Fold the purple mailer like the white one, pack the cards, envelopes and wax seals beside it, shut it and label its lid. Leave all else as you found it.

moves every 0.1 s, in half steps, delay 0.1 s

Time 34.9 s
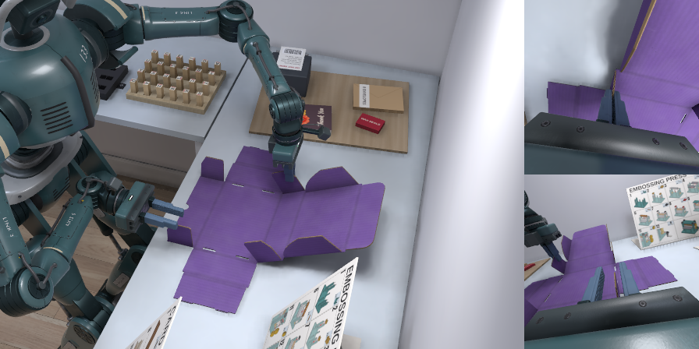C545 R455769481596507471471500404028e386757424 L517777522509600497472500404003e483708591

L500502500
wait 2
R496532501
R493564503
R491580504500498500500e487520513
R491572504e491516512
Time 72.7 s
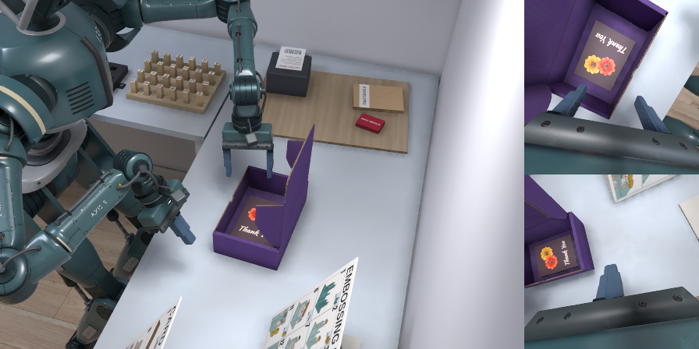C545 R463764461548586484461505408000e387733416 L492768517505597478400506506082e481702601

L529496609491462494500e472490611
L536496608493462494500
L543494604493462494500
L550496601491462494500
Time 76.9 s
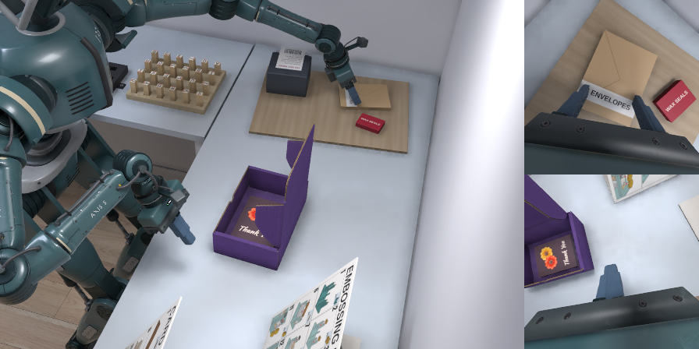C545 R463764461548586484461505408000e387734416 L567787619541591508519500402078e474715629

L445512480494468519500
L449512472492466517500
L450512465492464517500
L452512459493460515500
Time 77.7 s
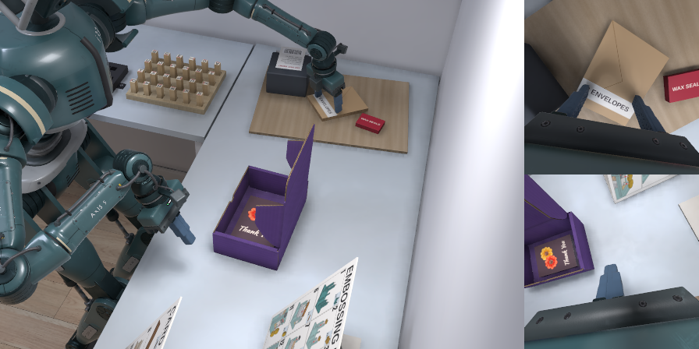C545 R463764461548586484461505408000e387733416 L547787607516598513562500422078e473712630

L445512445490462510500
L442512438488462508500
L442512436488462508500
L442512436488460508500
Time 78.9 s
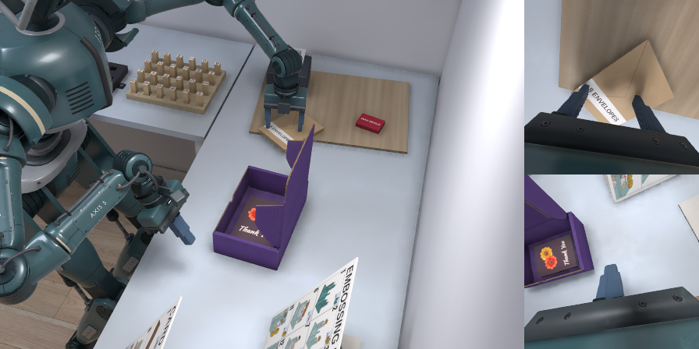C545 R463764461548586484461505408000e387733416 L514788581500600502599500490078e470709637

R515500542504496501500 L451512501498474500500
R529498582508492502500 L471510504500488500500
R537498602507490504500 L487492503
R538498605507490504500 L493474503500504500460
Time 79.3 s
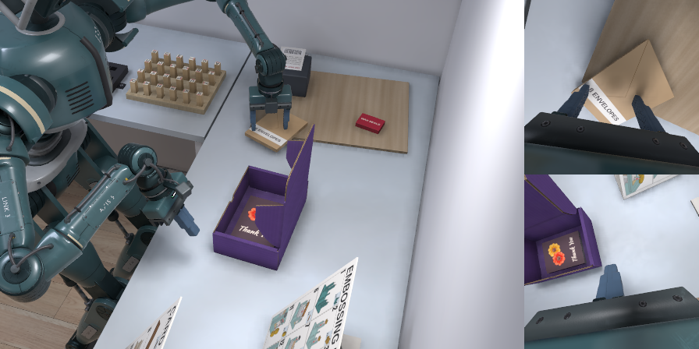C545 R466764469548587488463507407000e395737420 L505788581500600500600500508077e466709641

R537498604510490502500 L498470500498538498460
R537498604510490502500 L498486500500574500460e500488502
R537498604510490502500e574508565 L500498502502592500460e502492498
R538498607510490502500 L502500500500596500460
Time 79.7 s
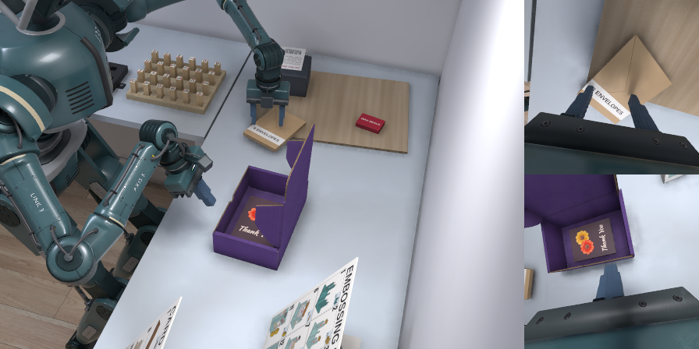C545 R474763491546589496470512406000e413742433 L504784581500600500599500483059e466708643

R538498605510490502500 L500500500500598500460
R541500603510490502500 L500502500500598500460
R546502600510490502500 L500500500500598500500e503496497
R550504599510490502500 L501500504500594498500
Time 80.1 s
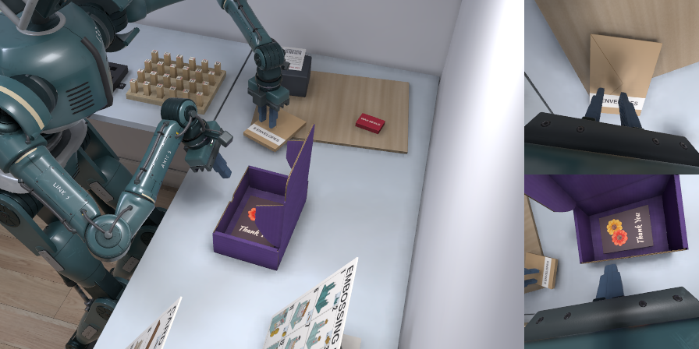C545 R482763513544589505476518405000e426743448 L504784581500600500565500424023e466708643

R550506597510490502500 L504496529503568488500
R550514597510488502500 L506494557502542480500
R546522598510488500500 L509490572501528476500
R540530597510490500500e521496572 L509490572502524474500
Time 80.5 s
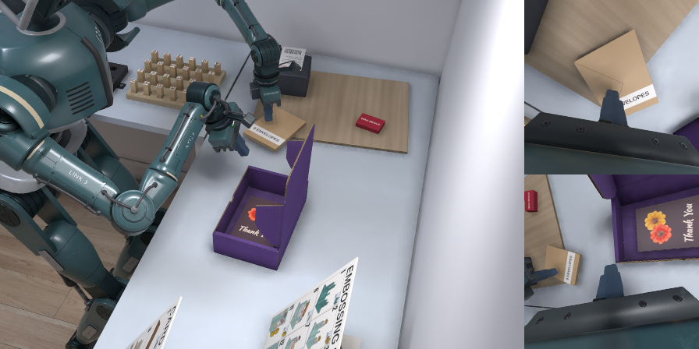C545 R492765533541590514483523404000e435742464 L505783587507600500520499402000e461707648

R536538598510490502500 L508490574502524474500
R534542596508492502500 L508490574502524474500
R533550593506494501500 L508490574501524476500
R531554585504496499500 L508490567501524476500
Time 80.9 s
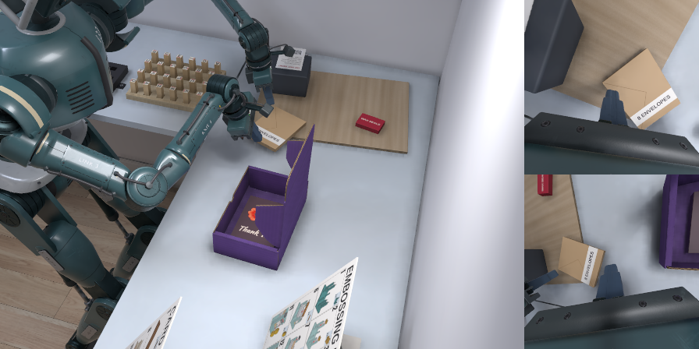C545 R500772553539589523489529405000e438742481 L507781602525597498501497400000e447707660

R519536551 L505494542501514484500
R508516518 L500498516
R502502498
hold
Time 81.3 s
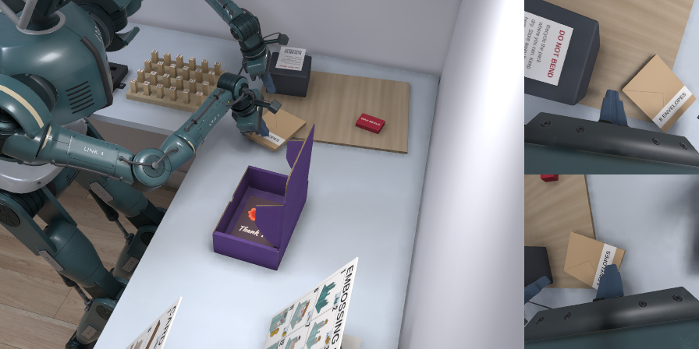C545 R504779565539589525490530405000e438742492 L507779611536593495490498401000e437707666

hold
hold
hold
R502500498
hold
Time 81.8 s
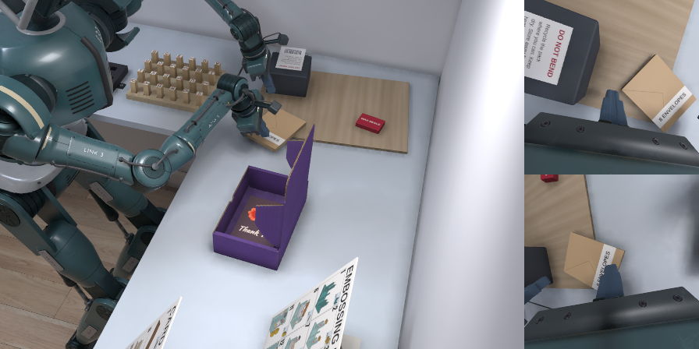C545 R504779565539589525490531405000e438742492 L507779611536593495490498400000e437707666

hold
hold
R492502498502514500500 L517504489500516500500
R486506497502530498500 L529506478500530500500
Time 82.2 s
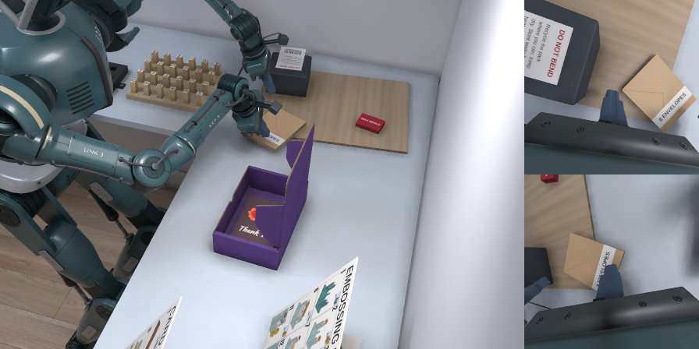C545 R504779565539589525490531405000e438742492 L508780611536593495490498401000e437707666

R483510494502536498500 L537508473500536500500
R482508496504536499500e493512503 L535506473500538500500
R482508496504536499500 L535506473500538500500
R485510495502536498500 L535508473500536500500
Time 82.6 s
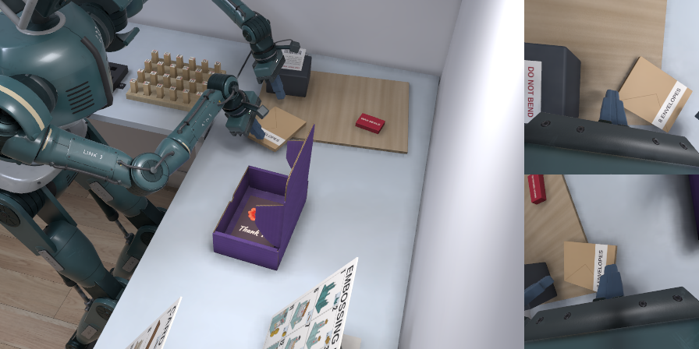C545 R501781564545588517467534412000e437745492 L515781606533593485464498407000e443707663

R482512496502536500500 L537510473500536500500e538496476
R484516497502534500500 L534514475500534500500e536496475
R488534499502526500500 L525530481500526500500e532502476
R494548501502518500500 L513548488500516500500
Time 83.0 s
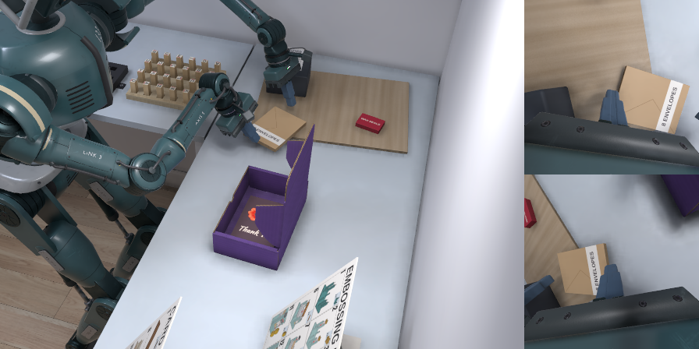C545 R497784563548587506446535423000e434747495 L522784600528593478442498418000e451707658

R501536504 L502538490
R506512510 L494514489
R508500510 L492500490
R506498510 L492500492
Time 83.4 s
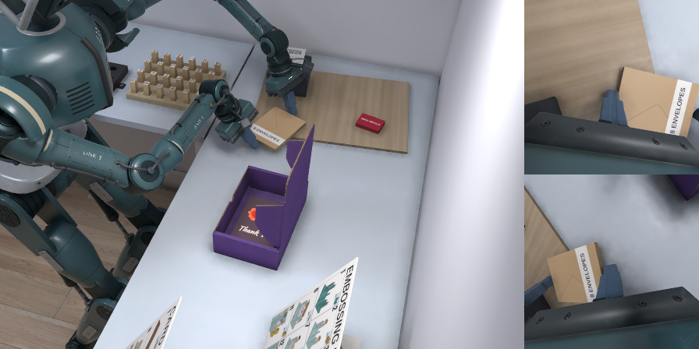C545 R498790564548587504442536427000e433750498 L522790598527593476439498421000e454709655

R505500505
hold
hold
Re504492499 L495500495
R503498505 L495498493
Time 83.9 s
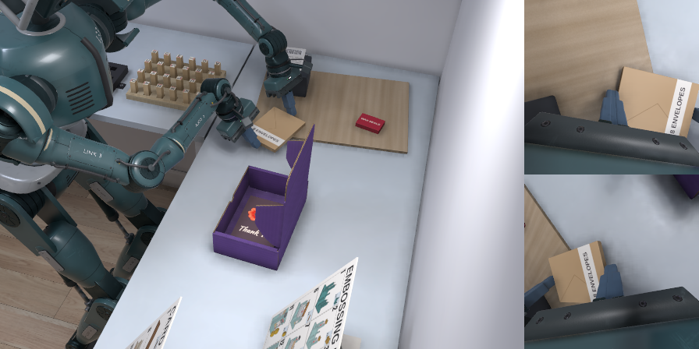C545 R498790565548588504442535427000e433749499 L522790598527593477439498421000e454709655

R504486501e514480491 L494486490
R502468498500498498500e516478483 L492470488498500502500
R503440488500494498500e518476475 L490446481498498502500
R500422480502492498500e517478467 L488424473498496502500
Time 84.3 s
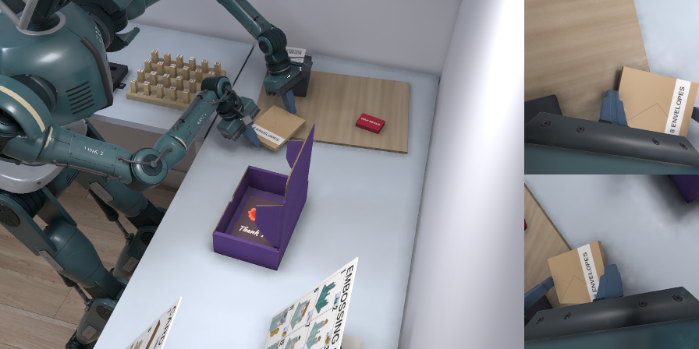C545 R498787564548588503442535426000e435746497 L522787597528593477439498421000e453708655

R501410467502492498500e519474459 L485414464498494502500
R500414461502490498500 L483416457500492502500
R498434442498486500500 L478436440498488502500
R497460421493484503500 L472462420498486502500
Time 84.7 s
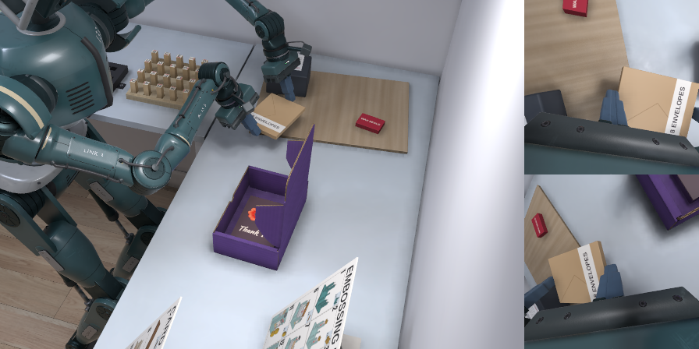C545 R498771558548588506446535423000e439741489 L520771592529593479444499417000e452704656

R496482407490484506500 L469486407497486503500
R494494405490484506500 L468498403497486503500
R490502404489484506500e487496419 L466504402495488503500e548490447
R488502405489486506500e483494420 L467504401496490501500
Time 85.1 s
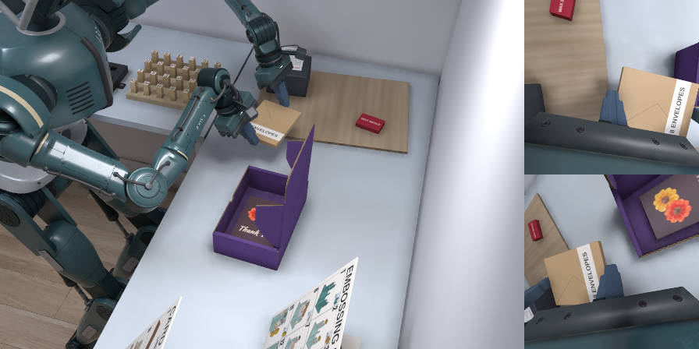C545 R497766539544590505453527416000e438741475 L515766576531593482453498412000e460702649

R486502407489488506500e479494428 L467502401496492501500
R483500408489490506500e477494429 L467504401498492502500
R481502408489490506500 L467504401498494502500
R483502408489490506500 L467504401496494501500
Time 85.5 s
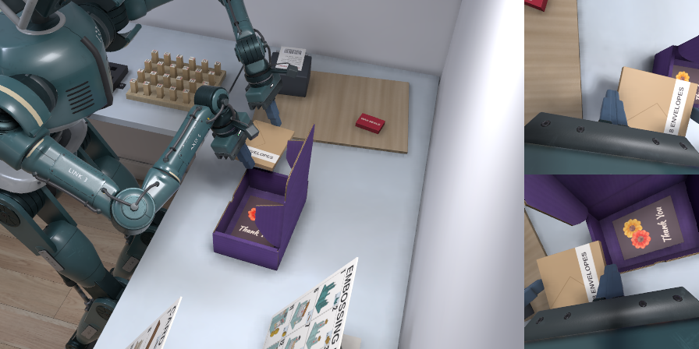C545 R494766519539592500459517410000e434739459 L509767557532593483460497408000e470700637

R483502408487490505500 L467504399495494503500
R483502408489490504500 L469504399495494503500
R491502410493492503500 L477504399496494501500e529504406
R501504410498494502500 L487504399496496501500e523502405
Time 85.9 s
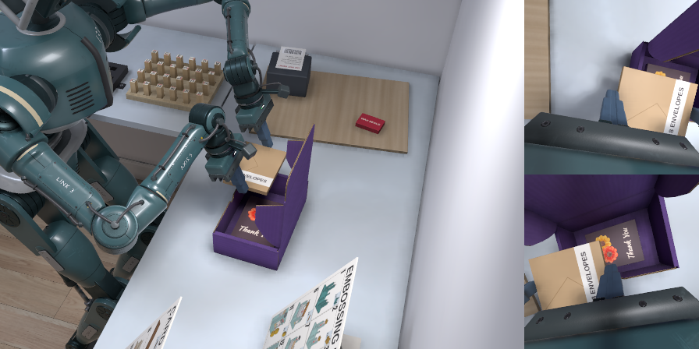C545 R490767499535593493464507407000e428738446 L503768538532593484465496406000e478701620

R516506416500494500500 L507506403e517502405
R528508426 L521508413496500501500e510508416
R524506454 L520504439e506512446
R514502485 L507500469e502508472
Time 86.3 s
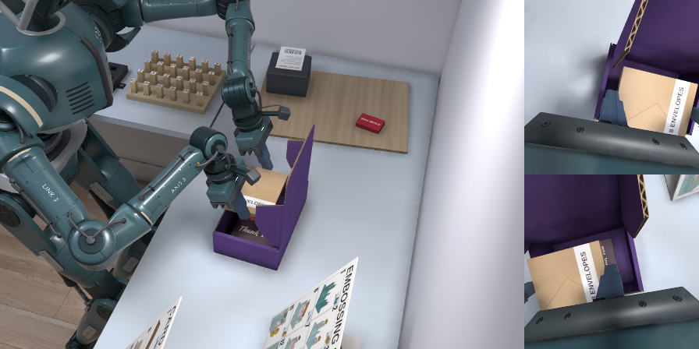C545 R492768481535593492467504406000e420736436 L505770520532593485468496405000e481702602

hold
L496500491498502500500
R503496507
hold
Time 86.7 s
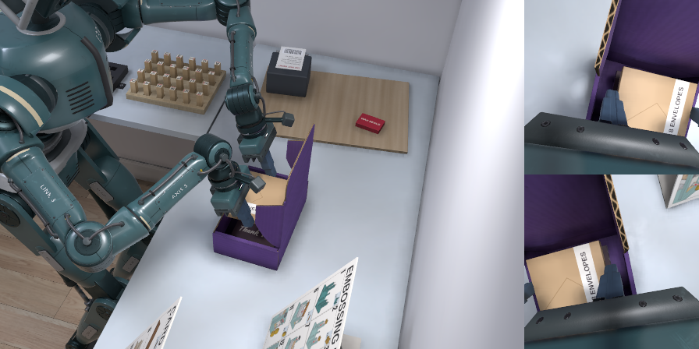C545 R494769478535593492467504406000e420736435 L506770517532593485468496405000e481703599

hold
R502532509 L498532491
R503564507 L500564492
R503578507 L498578491
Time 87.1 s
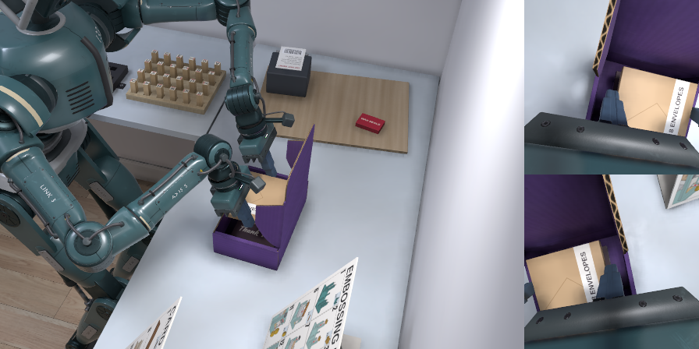C545 R494771478535593492467504406000e419737435 L506772517533593485468496405000e482704598

R505568507502500498500 L500566492
R502552509e493516505 L497552493
R500534508 L497534493
R498514502 L498516500
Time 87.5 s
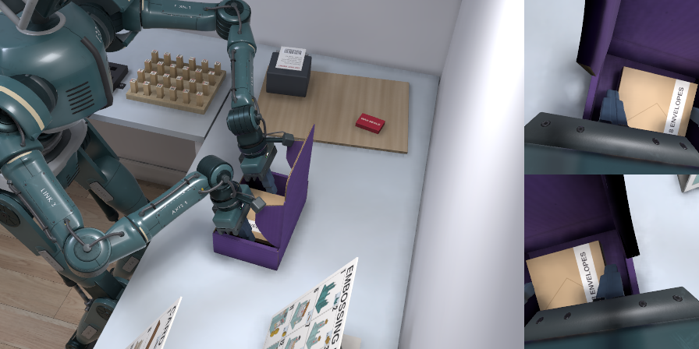C545 R494785477535593492466504406000e417742436 L507786517533593485468496405000e481712596

R497504495 L499502504
R497498495 L501498506
hold
hold
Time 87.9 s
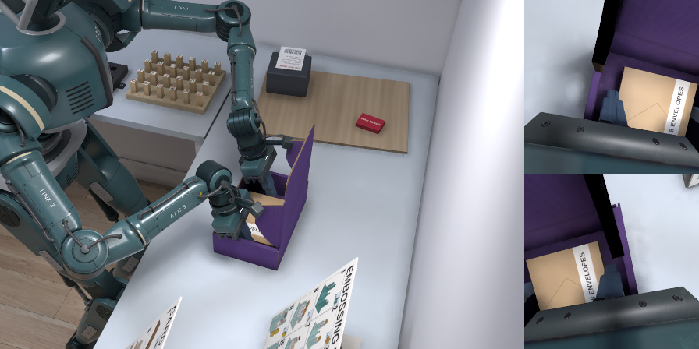C545 R494787477535593493467505406000e416742435 L507788517532593484467495406000e481713597

hold
R498486500 L498484502e501482504
R494468501 L493468503
R491450504 L491450504
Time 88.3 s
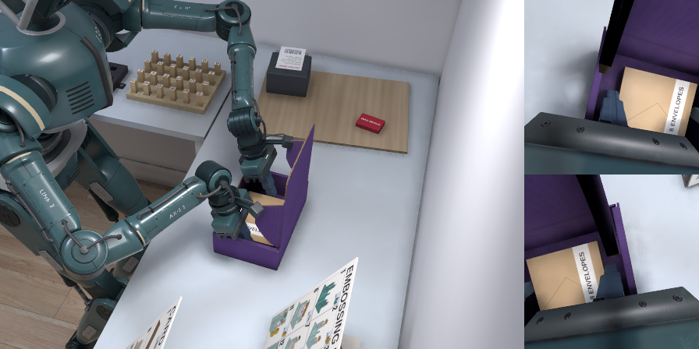C545 R494786477535593493467505406000e415742435 L506787518532593484467495406000e481712598

R487442505 L487442503
R487440503 L487438503
R486442499498496500500 L485440511500500500540
R478452487495484503500 L486452546498502498540
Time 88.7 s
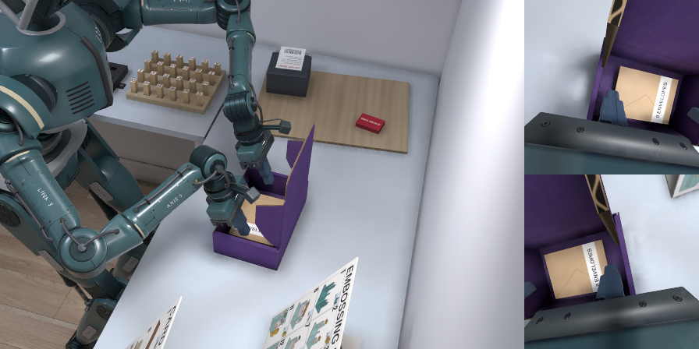C545 R491775478535593493467505406000e416738434 L504775518533593484467495406000e481706600

R471468473491472504500 L488466583499504494540e486476591
R467474464487464505500 L501480607500504492540e476480607
R467476464487462505540 L517486608498504491540e468490610
R473474465487462505540 L537494602497504493540e461496602
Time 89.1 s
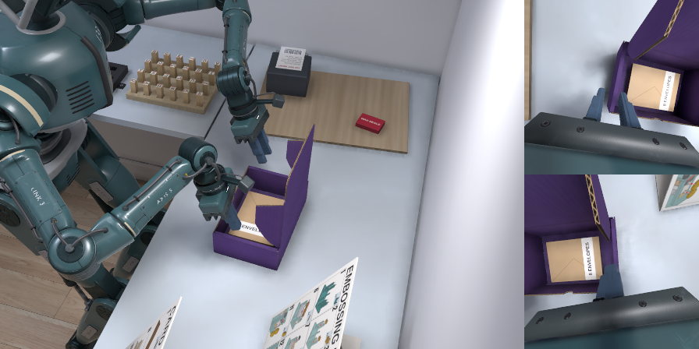C545 R486767473535594493483499401000e413733428 L502767533536592482465495406030e479701616

R478470469487462503540e477470473 L552498597499504494500
R486468472487462505540 L568502582500504492500
R495460476487464505536 L583500571498504491500
R504460482487464505500 L593508563498504491500
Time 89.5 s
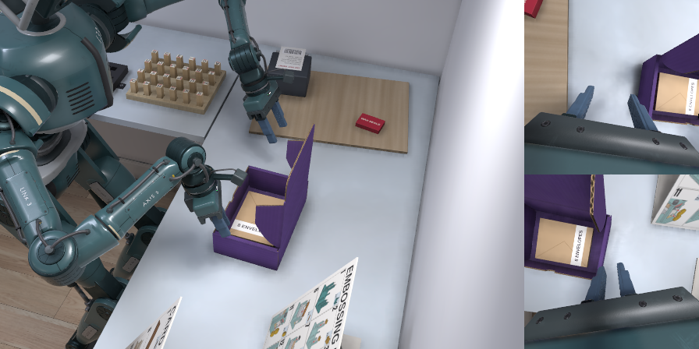C545 R481760466534594493511489401025e408728422 L512766552540589479462496408066e471700635

R512456484487464505500 L598506556498504491500
R519454488487462505500 L599506552500504492500
R523452491487462505500 L597506552500504492500
R526450491487462505500 L599506552498506491500
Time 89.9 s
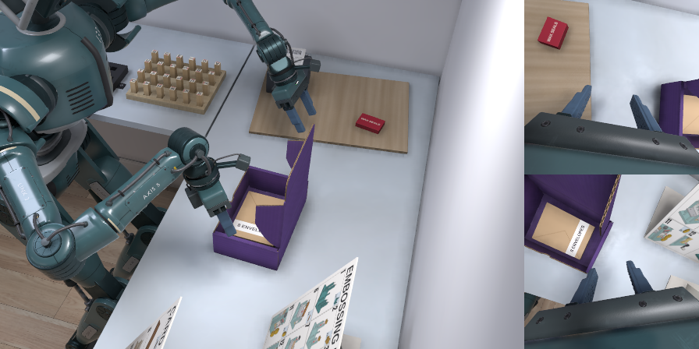C545 R483751463532595493537481409052e410722422 L532768565544587477459497409070e468703639

R526450491487464503500 L599506552498506491500
R526450491487462503500 L599506552498504491500
R526450491485462503500 L598508550498504491500e519512471
R524450493485462505500 L595514552498504491500
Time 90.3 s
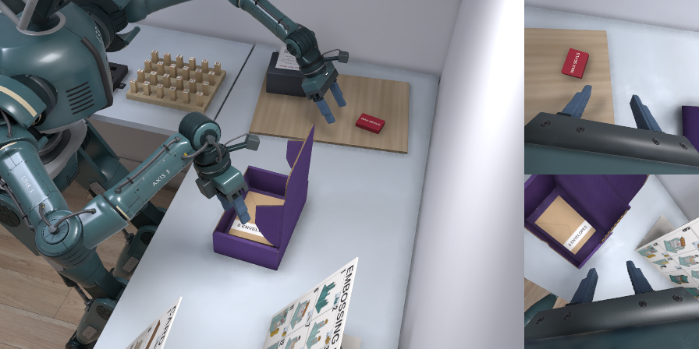C545 R489741461531595492560474424052e415715424 L553769576548584474455498411070e470706637

R524450493487462505500 L596522550500504492500
R526450491487462505500 L582544547500504492500
R526450491487464503500 L566558537498504491500
R526450491487464503500 L538548525
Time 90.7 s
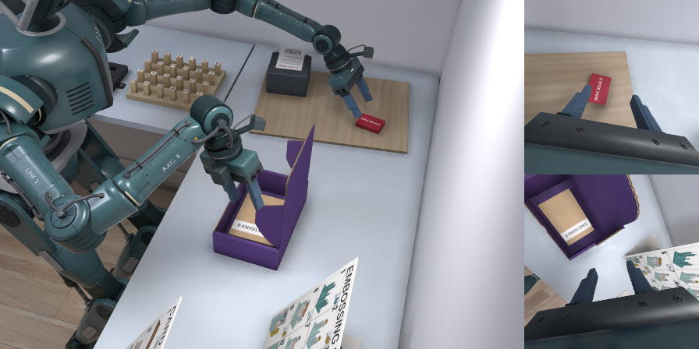C545 R494730459529595491579471446052e420709427 L572774586552581471453499412070e474713627

R524452493487464503500 L516524510501502496500
R515470495491476502500
hold
L500500498
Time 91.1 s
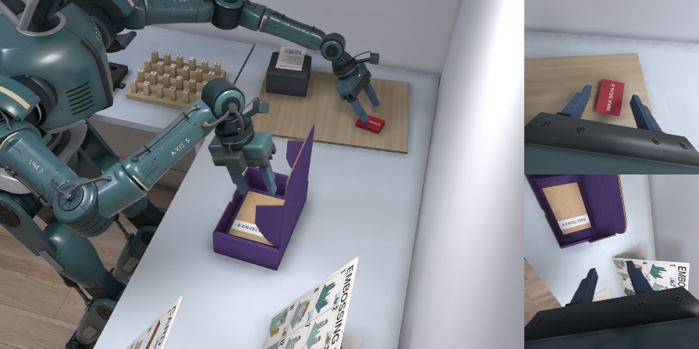C545 R498721458529595490590469469052e424702431 L577781589554579470451500413070e476719622

hold
hold
L501526496
L503548495500502500500
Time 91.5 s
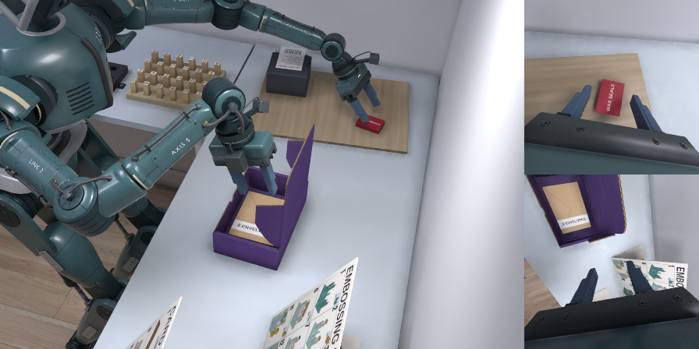C545 R498721458529595490590469469052e424702431 L577781589554579470451500413070e476719621

L501550494
L500528498
hold
hold
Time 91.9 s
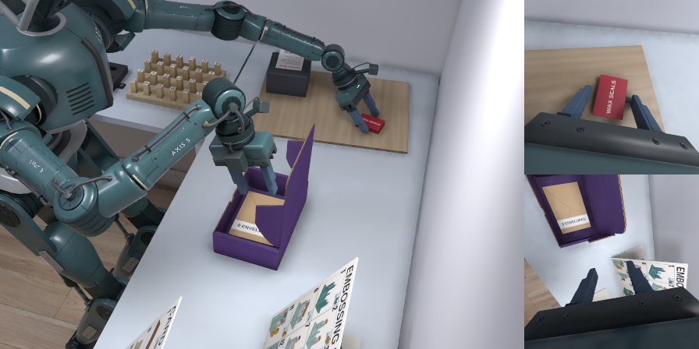C545 R498721458529595490590469469052e424702431 L577789588554579470451500413070e476724617

hold
L502500500500500500476
hold
hold
hold
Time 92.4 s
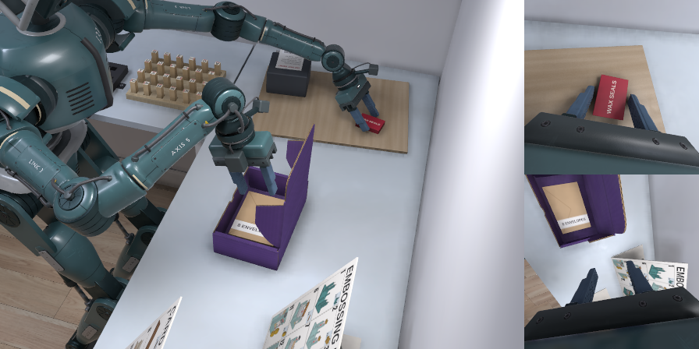C545 R498721458529595490590469469052e424702431 L577789588554579470451500413057e477724616

hold
hold
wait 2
L495478497500500500504
L489452494
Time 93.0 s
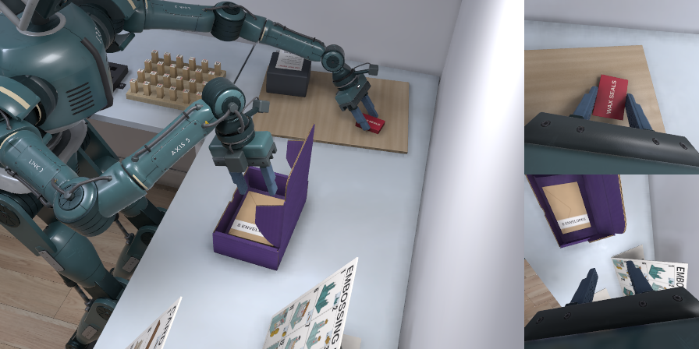C545 R498721458529595490590469469052e424702431 L577789588554579470451500413049e477724616

L480426487e490444553
L466416478e485434560
L442432467
L422460456500498502500
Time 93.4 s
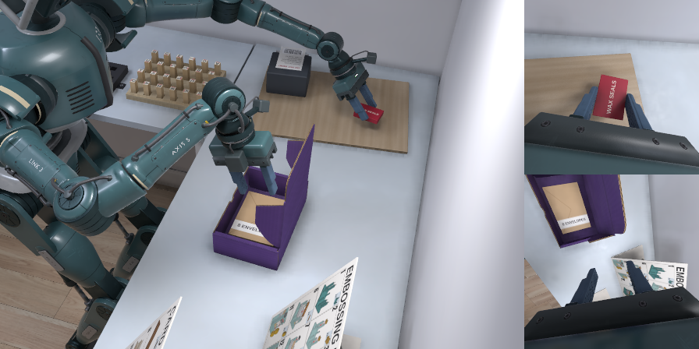C545 R499721458529595490590469469052e424702430 L573776585554579470451501413049e475714626

L411480448
L408488443498498502500
L408492443498498500500
L408492443500498500500
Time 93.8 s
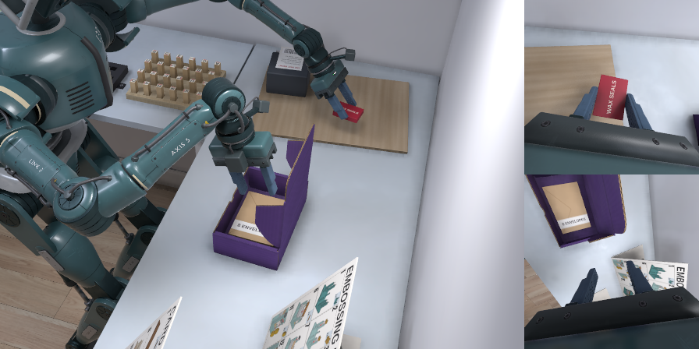C545 R498721458529595490590469469052e424702430 L556770576554579471452500412049e469707637

L408492443500498502500e491488512
L408492445500496502500e494490509
L408494445e500496500
L410494445500498500500e503498497
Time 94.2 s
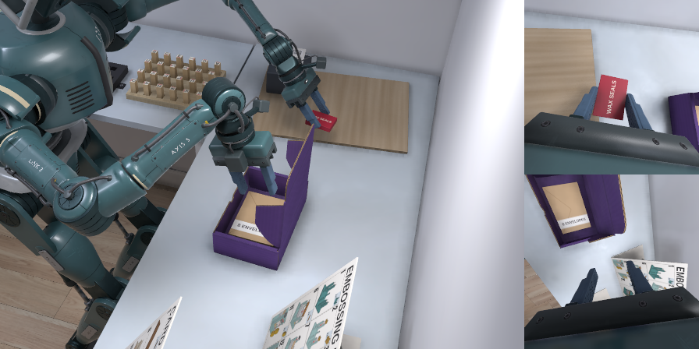C545 R498721458529595490590469469052e424702430 L537768564555579472454500411049e467704641

L410492445500498500500
L410492443
L418494435500498502500
L428498425500496502500
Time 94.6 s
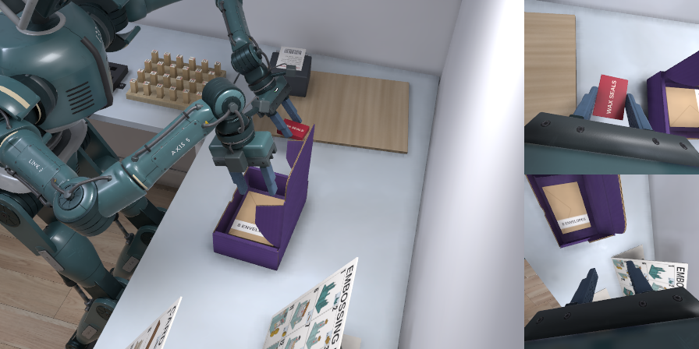C545 R498721458529595490590469469052e424702430 L518766553555579473455501411049e468705639

L444502410e542502419
L458506403500498500500e543502405
L467506401500498500500e539502396
L467506399
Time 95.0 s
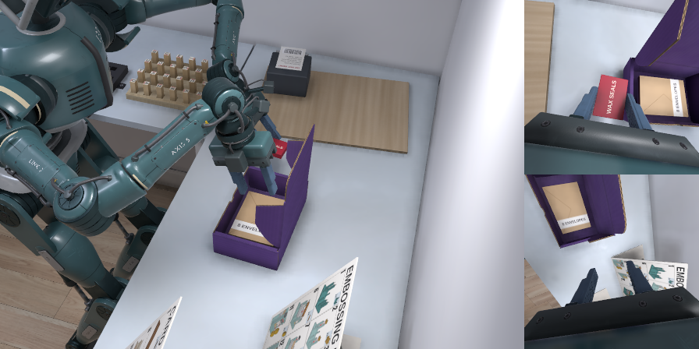C545 R498721458529595490590469469052e424702430 L506766536556579474457500410049e476705623

L469506397500498500500
L473510398
L483514400e506514399
L491514408498500500500e498514405
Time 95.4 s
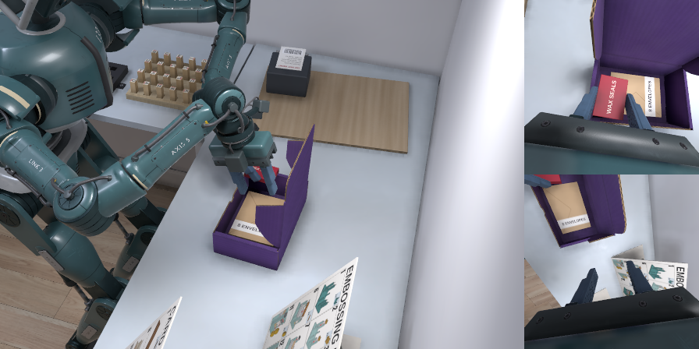C545 R498721458529595490590469469052e424702430 L500768515556579475459501409049e481708601

L497510440e496510442
L498504473e497506475
Le499500494
hold
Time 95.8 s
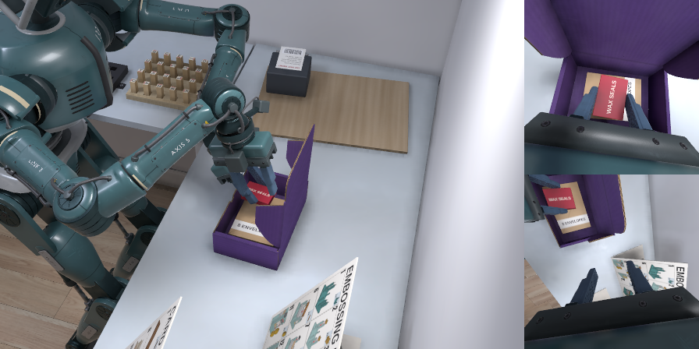C545 R498721458529595490590469469052e424702430 L498770501556579475459500409049e481710588

hold
hold
L507538497500500500490
L513574495
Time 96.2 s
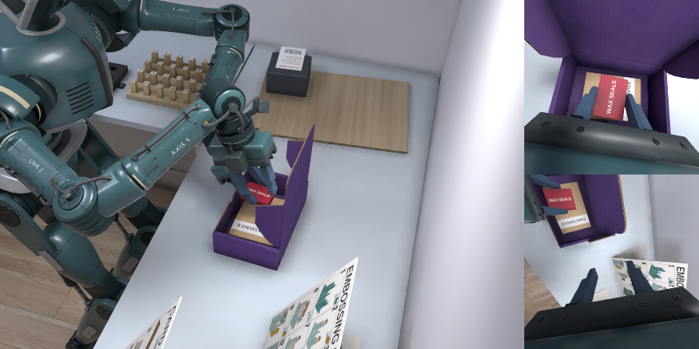C545 R498721458529595490590469469052e424702430 L498770501556579474459500409049e481710588

L509578496
L504550499500500500514e496522491
L500524500e497510493
Le499504496
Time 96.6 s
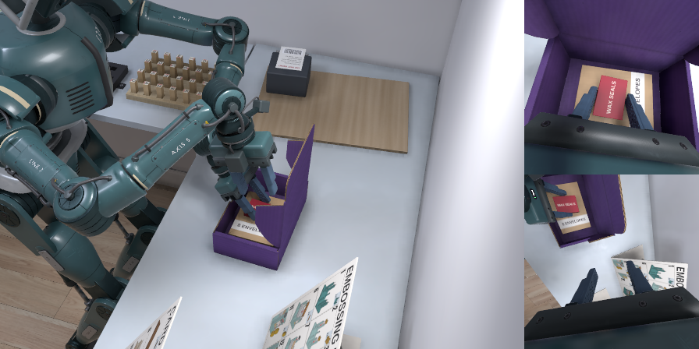C545 R498721458529595490590469469052e424702430 L500784500556579475459500409056e480717586

hold
hold
hold
L495484503
R503498507 L489466506
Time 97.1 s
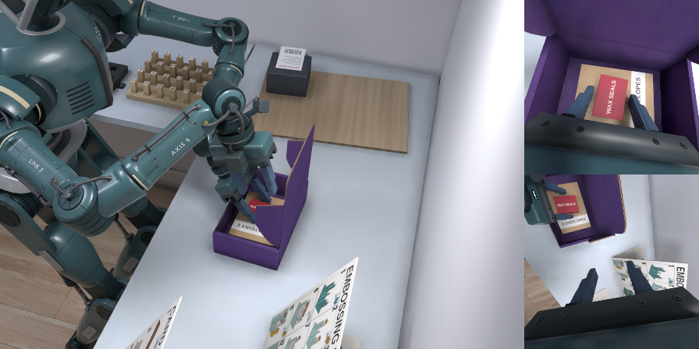C545 R498721458529595490590469469052e424702430 L500784500556579475459500409063e480718585

R520494541 L478438507
R538490580 L477422513498498498464e506454511
R549488603 L501418531495496487500
R551488605 L530422550490494473500
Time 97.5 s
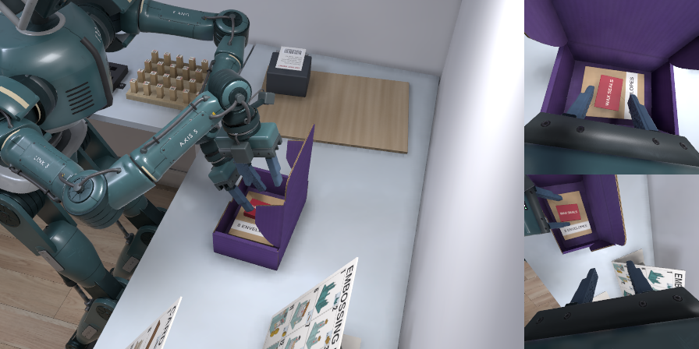C545 R502720466529595490590469469052e429701436 L496773502557578475459500409057e481712588

R549488603 L544426561487492466500
R550488601e545470592 L546428561487492466500
R549488603500500500500e541468603 L546434563488492469500
R547490602e533470610 L542446562488492471500
